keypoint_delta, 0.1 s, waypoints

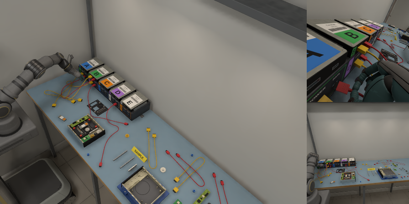R -391 1167 1314, 28 90 34, 75 2 -66, 0, tips 15 29 91, 17 40 92, 6 37 56. Base. Camera 1203, 7 72 70, 99 -10 0

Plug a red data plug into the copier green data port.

R501500501496499503503500497t500504498i500495497m500500500 B500500500
